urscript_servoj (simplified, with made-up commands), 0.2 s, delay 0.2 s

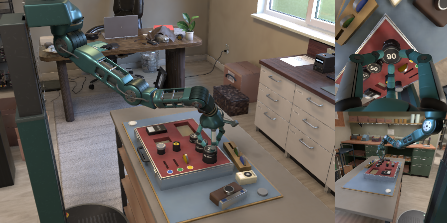R joints 44 55 48 34 -82 122, 550 -374 136, -1 0 -100, -97 -26 1, 39, tips 0 -28 152, 26 15 152, -23 13 153. Torso joints 673. Base. Camera 15 -1437 885, 28 85 -45, 95 -32 -1
servoj([0.7729, 0.9615, 0.8453, 0.5900, -1.4373, 2.1372])
rq_move(187)
set_thumb([0.000, -0.028, 0.152])
set_index([0.026, 0.015, 0.152])
set_middle([-0.023, 0.013, 0.153])
set_torso([0.673])
set_base([0.000, 0.000, 0.0000])

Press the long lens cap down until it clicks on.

rq_move(211)
set_thumb([0.000, -0.022, 0.152])
set_index([0.019, 0.012, 0.152])
set_middle([-0.015, 0.008, 0.153])
set_base([0.000, 0.000, -0.0002])
